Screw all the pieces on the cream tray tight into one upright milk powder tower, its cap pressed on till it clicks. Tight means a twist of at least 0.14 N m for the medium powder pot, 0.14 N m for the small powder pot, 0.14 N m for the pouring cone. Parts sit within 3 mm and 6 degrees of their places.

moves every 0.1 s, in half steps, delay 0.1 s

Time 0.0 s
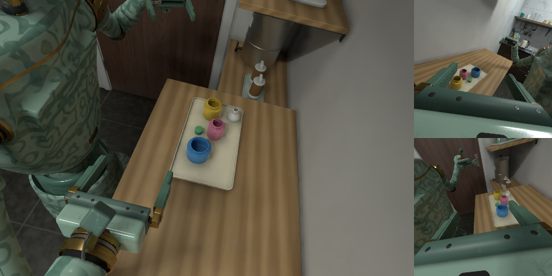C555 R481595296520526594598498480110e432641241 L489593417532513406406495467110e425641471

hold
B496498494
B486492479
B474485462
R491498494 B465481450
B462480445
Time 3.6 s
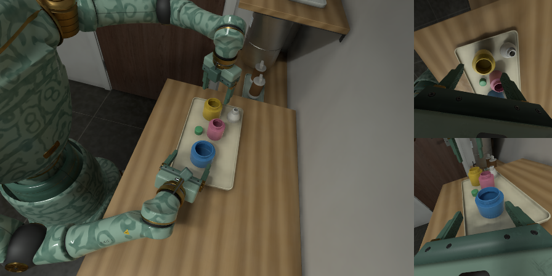C555 R510648332535532588593500463096e422647270 L527639386500600500576500435083e480598439

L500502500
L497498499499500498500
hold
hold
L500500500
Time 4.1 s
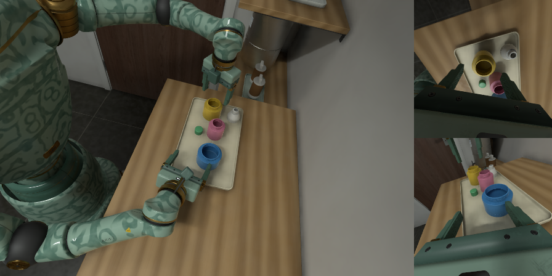C555 R510648332535532588593500463096e422647271 L527640386500600500576500435083e480599440

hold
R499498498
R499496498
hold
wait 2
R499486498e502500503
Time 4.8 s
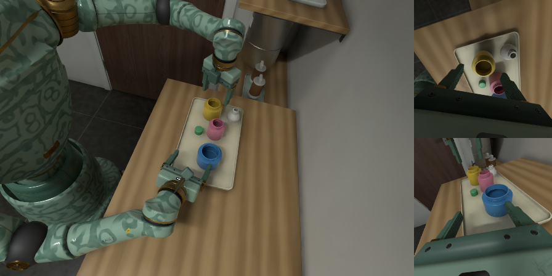C555 R510648332535532588593500463096e422647270 L527640386500600500576500435083e480599440

R500474493e504496500 L499500498
R506480475 L499502498
R514494458 L498504497
R524504471
R534506493499502498500 L499502498
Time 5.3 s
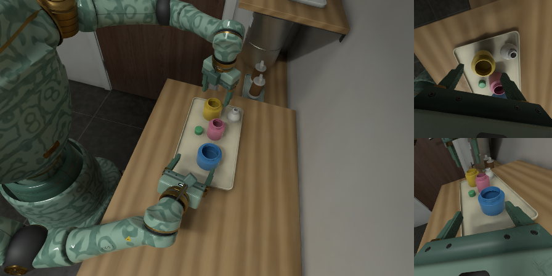C555 R514645326535532588593500463096e425643268 L527640385500600500576500435083e480599439

R529504508 L498502501500498500500
R520502509
R509500504 L497500499
hold
hold
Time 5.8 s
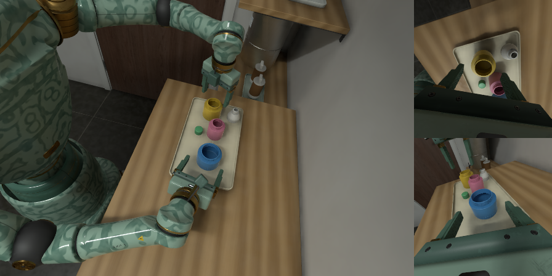C555 R519646328536532588593500462096e428641270 L526641385500600500576500435083e480599439

L500498500
R499500503 L500500500
R506506517 L500514500
R512512535 L497530499
R518516548498498501500 L498542501
R520518551 L500546500
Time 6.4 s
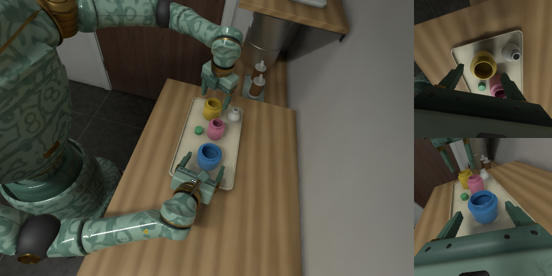C555 R521649334535533588593500463096e431639275 L526647385500600500576500435083e479602439

R516514542 L500538500
R511510529 L498526501
R504504514 L497512499500500500500
R500500504
hold
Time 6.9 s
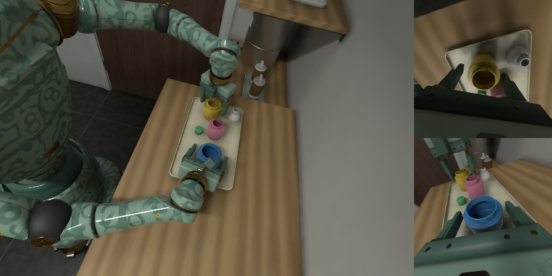C555 R524651341535533588593500463096e434636280 L526654385500600500576500435083e479606439

R499498498500502500460 L500498500500500500460
R498498501500502500460 L500498500500500500460
R498500501500500500460 L500498500500500500460
R498500501500498500490 L498498501500500500490
R500500500500500500490 L498498501500500500490
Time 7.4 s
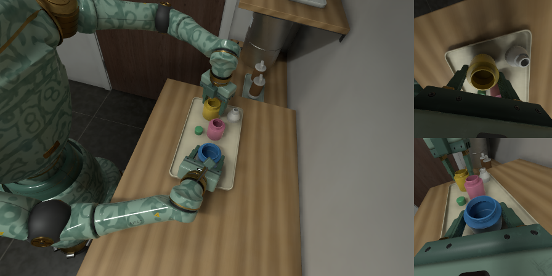C555 R524651341535533588593500463073e434636280 L526654385500600500576500435064e479605439

R500500500500500500490 L499498498500500500490
hold
hold
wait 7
L498482501
L499462498500494500500
